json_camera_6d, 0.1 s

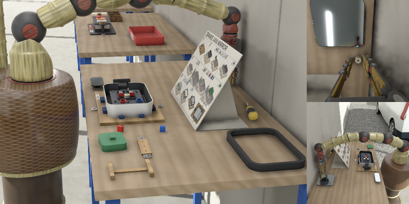R 326 -101 2181, -1 94 33, 98 -6 20, 35. Base. Camera 658, 1 -94 -33
{"arm": {"position": [0.326, -0.101, 2.181], "rotation": [-0.211, -0.323, 0.923, 0.977, -0.064, 0.201], "gripper": 0.035}, "base": [0.000, 0.000, 0.000]}

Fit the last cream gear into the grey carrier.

{"arm": {"position": [0.326, -0.101, 2.181], "rotation": [-0.211, -0.323, 0.923, 0.977, -0.064, 0.201], "gripper": 0.009}, "base": [0.000, 0.000, 0.000]}
